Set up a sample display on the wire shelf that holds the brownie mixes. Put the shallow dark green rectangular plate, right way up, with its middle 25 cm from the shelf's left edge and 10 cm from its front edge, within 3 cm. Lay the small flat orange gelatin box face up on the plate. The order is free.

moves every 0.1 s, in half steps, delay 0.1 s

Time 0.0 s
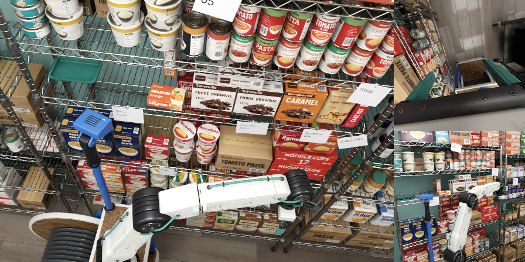C555 R591785357500600500490500401110

hold
R491496505502498499500
R476492515504496499494
R454484531506492500500
R432476547510488499490
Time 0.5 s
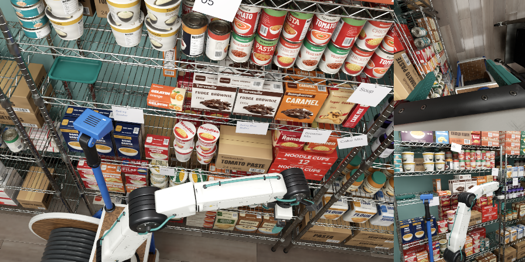C555 R585783360500600503493503400110

R412468558512486498500
R405466561514484497486
R406468565514484497500
R406466565513486495495
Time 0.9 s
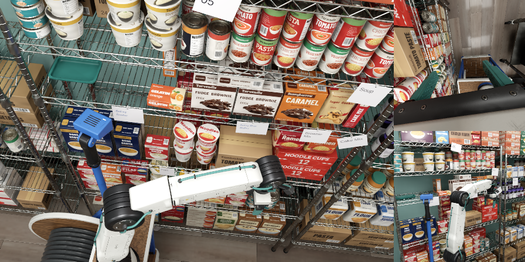C555 R565776373502599512505512401096

R404466565513488495500
R403464563514488497496
R405466563513486495500
R403466563513486495496
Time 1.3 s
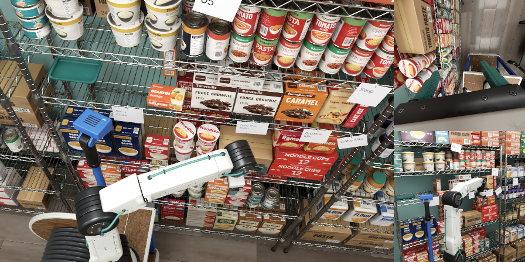C555 R544769387504597522515521403087

R404464565513486495500
R406466565513486494495
R404466565514486491500
R404466565514484491495
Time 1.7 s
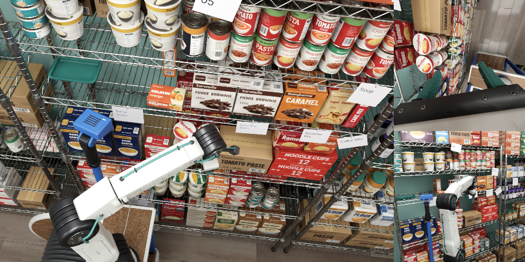C555 R523761401507595531527529408078

R404464565514482491500
R407466566516482490496
R407466566515482488500
R404466565513482489495
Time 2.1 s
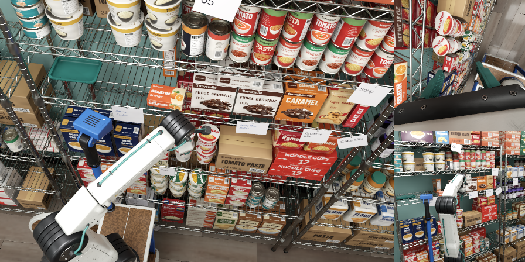C555 R502754416510590542541535416069

R404466565513484489500
R407466566512486487496
R405466569512486487500
R405468569513486489495
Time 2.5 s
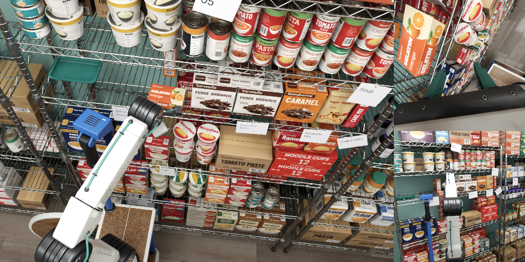C555 R481747430514585551554537424060

R405470569512486487500
R405470569512486485496
R405472573514484485500
R406476575513482483494
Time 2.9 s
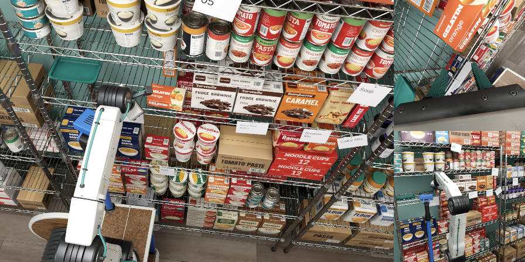C555 R460741445517578560566536434051

R406480577514476478500
R407486579516470473495
R411490580519462468500
R417496578517458464496
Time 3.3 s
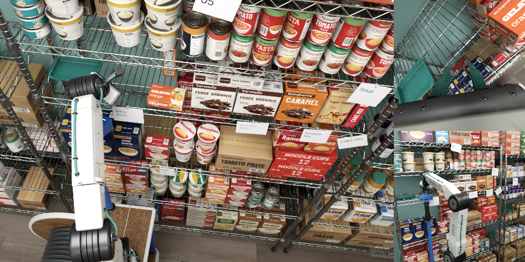C555 R440737461517568572585527454040

R428502572518456462500
R436504565520456461500
R452504551516464467500
R468504535511476477500
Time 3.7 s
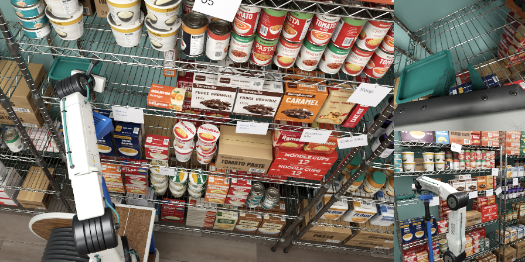C555 R426738475510554583599505484036

R483502519508486487500
R494502508502494495497
R499500503500498500497
R500500500500500500497
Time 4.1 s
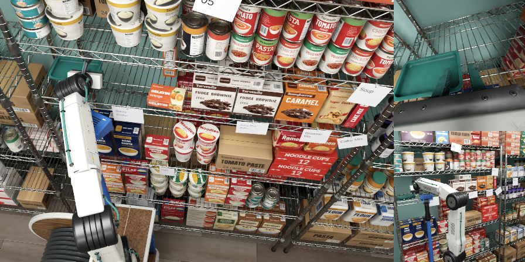C555 R424738477508551586600500491034

R500500500
hold
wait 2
R499502509498500501500
R496506520494500502500
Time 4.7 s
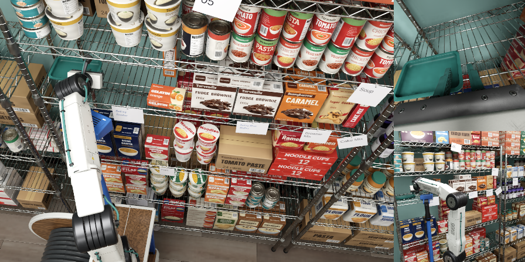C555 R424738477508551586600500491033

R495514529492500501500
R496516531490500501500
R497522529492500501500
R498522518
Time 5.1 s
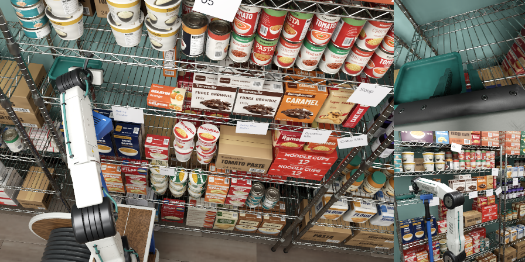C555 R423741484508557582600500491033

R499516509
R499510504
R501506502
hold
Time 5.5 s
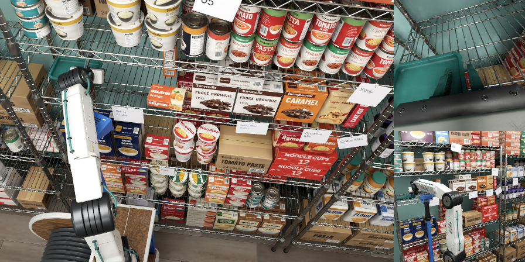C555 R423745485508557582600500491033

hold
R500500500500500500467
hold
hold
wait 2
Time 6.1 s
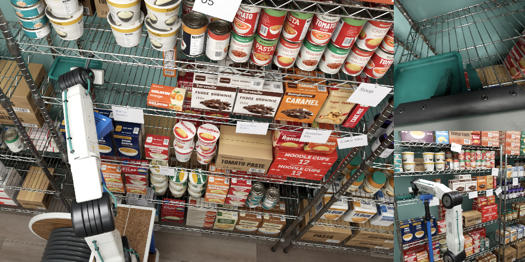C555 R423745485508557582600500491003

hold
hold
R500496500
R500492500
R500488500
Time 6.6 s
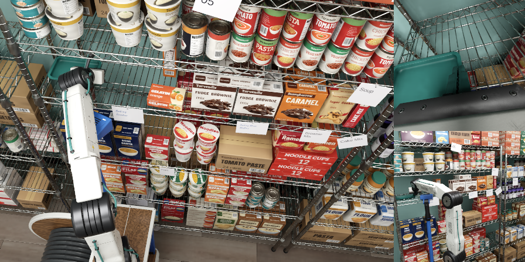C555 R423744485508557582600500491002

R500486500
R500488500
R500492500
hold
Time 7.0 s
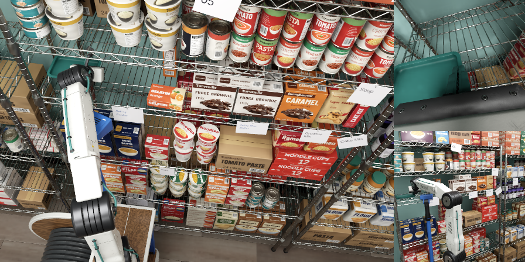C555 R423742485508557582600500491002

hold
hold
R509498495500498500500
R525498491500496500500
R543500485500492500500
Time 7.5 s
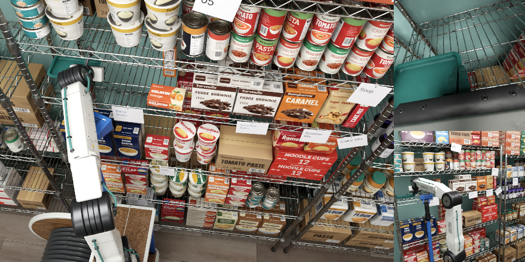C555 R424742485507557582600500492002

R559500480500490500500
R570498476500488500500
R572498477500488500500
R574500476500488500500
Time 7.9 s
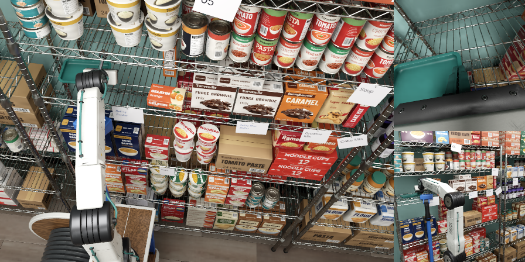C555 R438742481500557582600500500002

R572500477500488500500
R567502479498490501500
R559504480500492500500
R540508486500494500500
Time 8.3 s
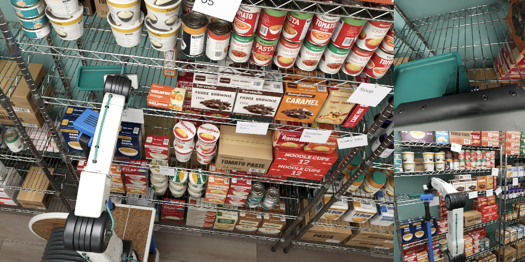C555 R453742476492557582600500509002

R521514493500496500500
R508516499
R502510499500500500528
R500504500
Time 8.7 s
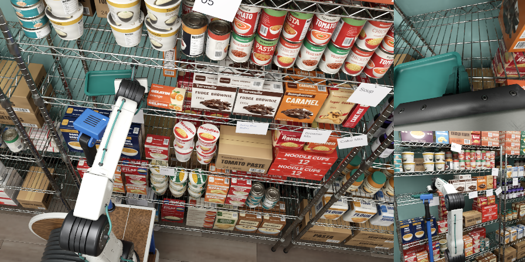C555 R458745474490557581599500512002

hold
hold
hold
hold
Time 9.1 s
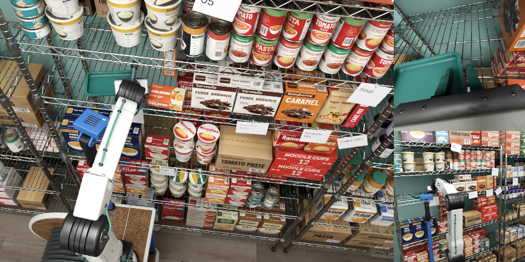C555 R458745474490557581599500512030

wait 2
R500490500
R502480499500502500503
R509468497504510499500
R521462495509520497511
